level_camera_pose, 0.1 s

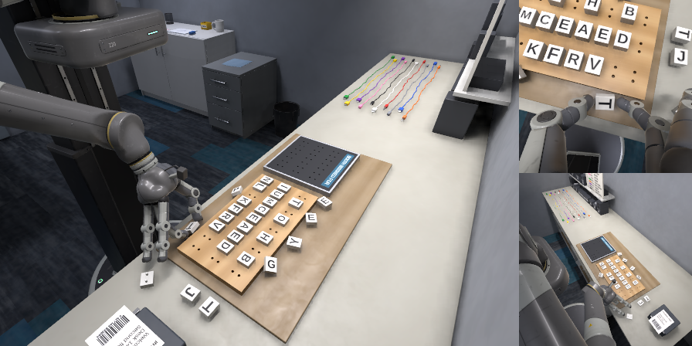R -192 555 520, 45 87 -19, -40 1 -92, 38, tips 0 -32 176, 30 125 157, 0 30 178, -30 125 157. Camera 1373, -1 60 80, 100 2 0
R452639380545587481460501408038t500500500i500500500m500500500r500500500

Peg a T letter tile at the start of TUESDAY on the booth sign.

R452639380545587481460501408031t500505500m500495500
